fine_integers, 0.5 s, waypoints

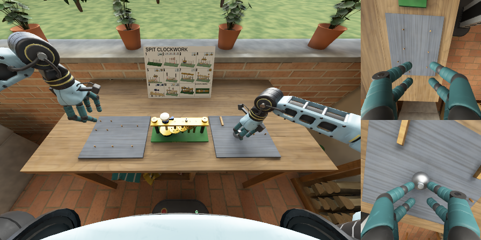R 437 -303 48, 0 0 -100, 39 -92 0, 23, tips 19 -20 131, 19 20 131, -19 20 131, -19 -20 131. L 422 334 211, 0 0 -100, -100 -5 0, 33, tips 19 24 131, 19 -25 131, -19 -24 131, -19 24 131. Base. Head 0 52. Camera 128 0 553, 61 0 -79, 0 -100 0
43721,-30305,4792,30770,6245,2,2313,1875,-1981,13096,1857,1952,13082,-1857,1987,13084,-1857,-1984,13088,42198,33364,21136,-22745,21650,38,3278,1888,2445,13125,1857,-2453,13087,-1857,-2430,13098,-1857,2428,13142,0,0,0,5,9067

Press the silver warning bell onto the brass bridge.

43709,-30283,4580,30764,6250,23,1397,1875,-1481,13096,1857,1552,13082,-1857,1587,13084,-1857,-1484,13088,42211,33461,21107,-22745,21650,30,3314,1884,2442,13128,1857,-2437,13089,-1857,-2407,13094,-1857,2436,13137,12,-25,-3,-2,9067
